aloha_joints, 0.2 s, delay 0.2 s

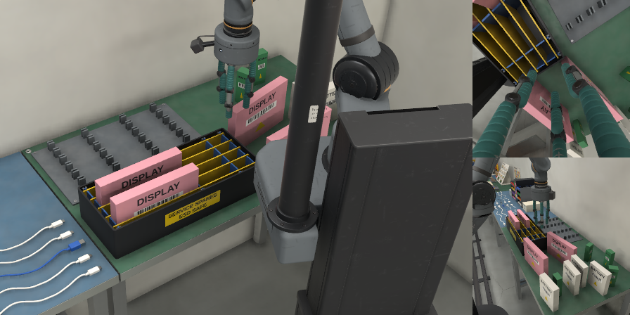R joints 15 -59 25 121 -10 40 88, 435 176 177, -1 0 -100, 82 57 0, 52. Torso joints 826. Base. Camera -936 491 1187, 75 -18 -64, -19 -98 6
[0.264, -1.029, 0.429, 2.108, -0.175, 0.706, 1.536, 0.40, 0.826, 0.000, 0.000, 0.000]

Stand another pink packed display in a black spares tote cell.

[0.368, -0.856, 0.529, 1.956, -0.206, 0.769, 1.203, 0.40, 0.826, 0.000, 0.000, 0.000]
